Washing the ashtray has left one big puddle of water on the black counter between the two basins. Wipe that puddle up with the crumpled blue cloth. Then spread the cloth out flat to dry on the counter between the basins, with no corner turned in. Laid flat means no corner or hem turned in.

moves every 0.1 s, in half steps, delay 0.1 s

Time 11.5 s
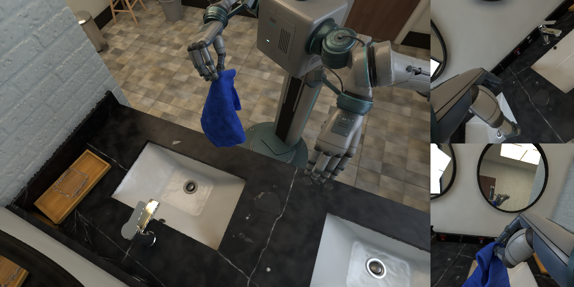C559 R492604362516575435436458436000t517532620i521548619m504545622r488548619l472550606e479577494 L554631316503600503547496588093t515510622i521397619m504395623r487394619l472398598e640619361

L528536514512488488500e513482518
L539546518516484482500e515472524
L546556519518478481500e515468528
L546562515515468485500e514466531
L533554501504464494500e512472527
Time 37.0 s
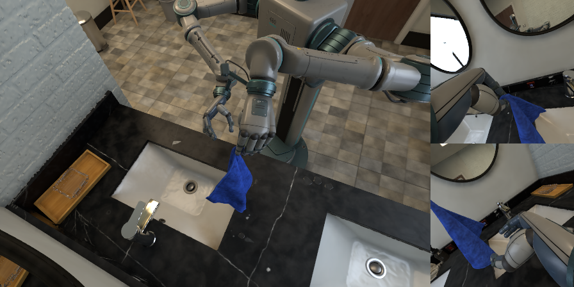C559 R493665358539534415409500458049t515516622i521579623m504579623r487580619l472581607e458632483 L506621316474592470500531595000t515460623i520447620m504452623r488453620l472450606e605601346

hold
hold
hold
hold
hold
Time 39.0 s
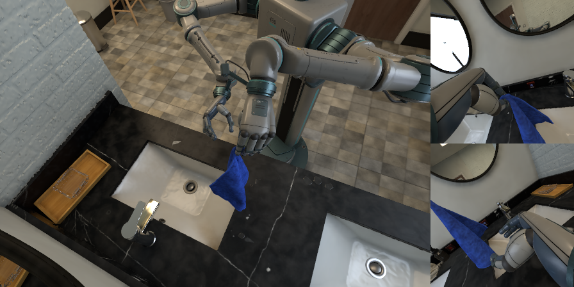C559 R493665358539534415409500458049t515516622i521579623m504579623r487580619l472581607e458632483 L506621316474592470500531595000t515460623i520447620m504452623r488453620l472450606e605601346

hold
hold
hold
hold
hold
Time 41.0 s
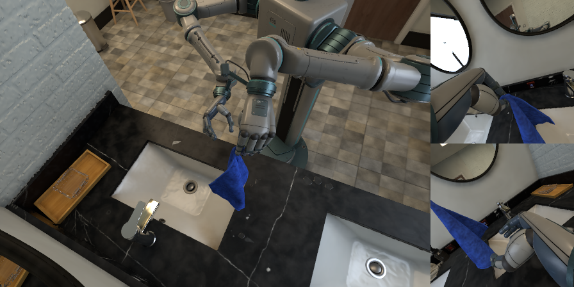C559 R493665358539534415409500458049t515516622i521579623m504579623r487580619l472581607e458632483 L506621316474592470500531595000t515460623i520447620m504452623r488453620l472450606e605601346

hold
hold
hold
hold
hold
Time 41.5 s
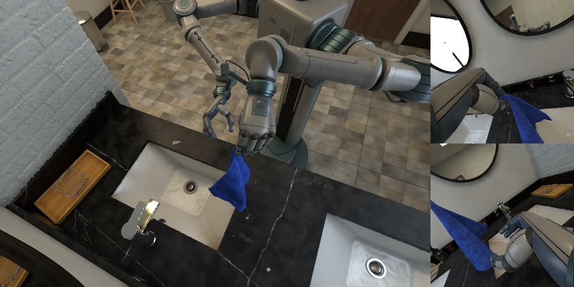C559 R493665358539534415409500458049t515516622i521579623m504579623r487580619l472581607e458632483 L506621316474592470500531595000t515460623i520447620m504452623r488453620l472450606e605601346

hold
hold
hold
hold
hold
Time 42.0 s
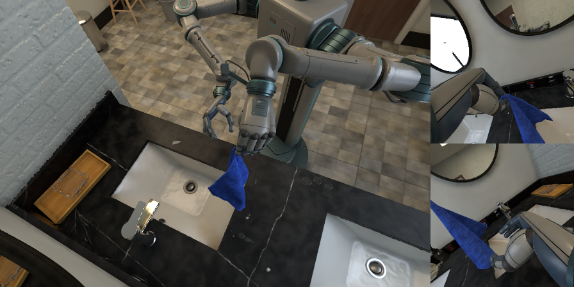C559 R493665358539534415409500458049t515516622i521579623m504579623r487580619l472581607e458632483 L506621316474592470500531595000t515460623i520447620m504452623r488453620l472450606e605601346

hold
hold
hold
hold
hold
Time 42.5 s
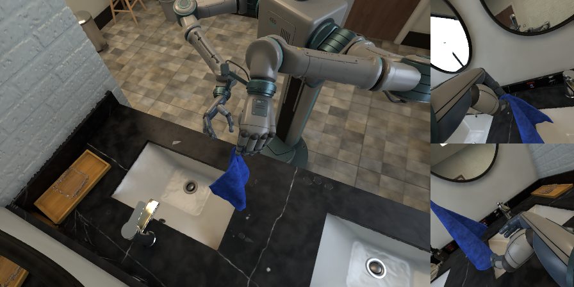C559 R493665358539534415409500458049t515516622i521579623m504579623r487580619l472581607e458632483 L506621316474592470500531595000t515460623i520447620m504452623r488453620l472450606e605601346

hold
hold
hold
hold
hold
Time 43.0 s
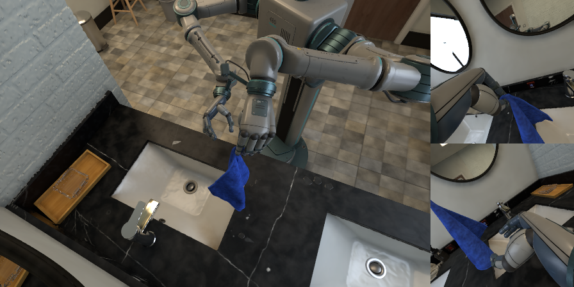C559 R493665358539534415409500458049t515516622i521579623m504579623r487580619l472581607e458632483 L506621316474592470500531595000t515460623i520447620m504452623r488453620l472450606e605601346

hold
hold
hold
R482502464499492498500t500502500m500499500r500499500l500499500
R461504428499482498500t500507499i500497499m500497499
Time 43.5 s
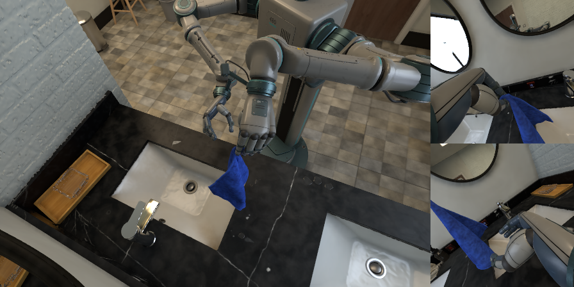C559 R492666355541534415410500456048t515516622i521579623m504579623r487580619l472581607e458632482 L506621316474592470500531595000t515460623i520447620m504452623r488453620l472450606e605601346

R452506412499478498500t500503500i500499500m500499500
R453506414497478499500t500499500
R456504417497478499500l500499500
R455504415497478499500
R458504420497480499500l501499500
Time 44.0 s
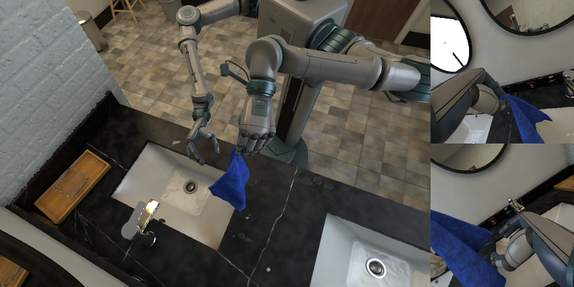C559 R480667332559532426422500438046t515517622i521578623m504578623r487579619l472579607e464635467 L506621316474592470500531595000t515460623i520447620m504452623r488453620l472450606e605601346

R461504428497482499500l501499500 L499500498
R471502445498488501500
R483502466500492500500
R491500484
hold
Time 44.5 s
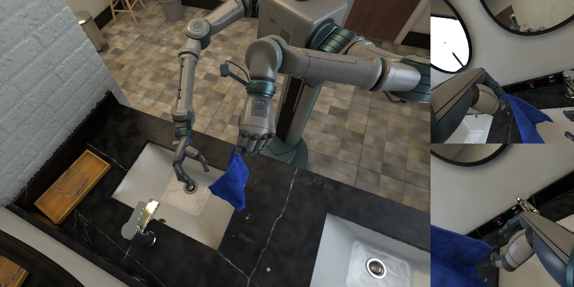C559 R473668319567531433429500429046t515517622i521578623m504578623r487579619l473578607e472637453 L506621316474592470500531595000t515460623i520447620m504452623r488453620l472450606e605601346

hold
hold
hold
hold
hold
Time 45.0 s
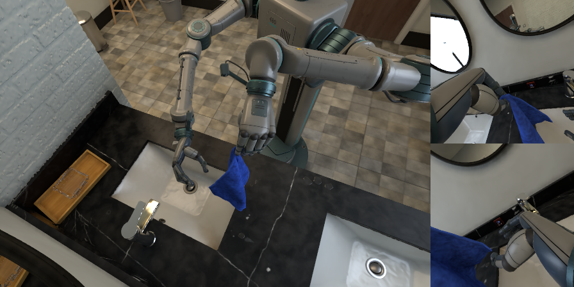C559 R473668319567531433429500430046t515517622i521578623m504578623r487579619l473578607e472637453 L506621316474592470500531595000t515460623i520447620m504452623r488453620l472450606e605601346

hold
hold
hold
hold
hold
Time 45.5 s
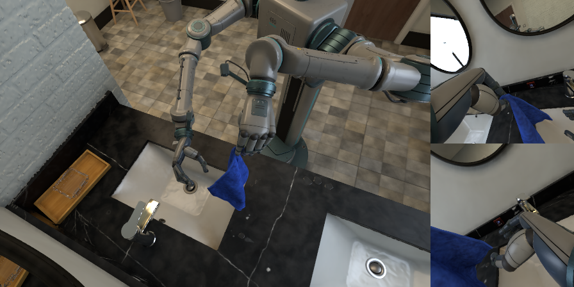C559 R473668319567531433429500430046t515517622i521578623m504578623r487579619l473578607e472637453 L506621316474592470500531595000t515460623i520447620m504452623r488453620l472450606e605601346

hold
hold
hold
hold
hold
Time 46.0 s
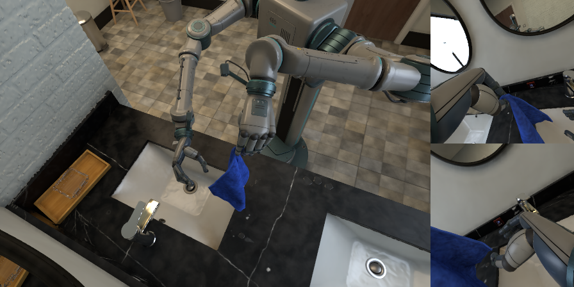C559 R473668319567531433429500430046t515517622i521578623m504578623r487579619l473578607e472637453 L506621316474592470500531595000t515460623i520447620m504452623r488453620l472450606e605601346

hold
hold
R521504479
R542508462
R545512458
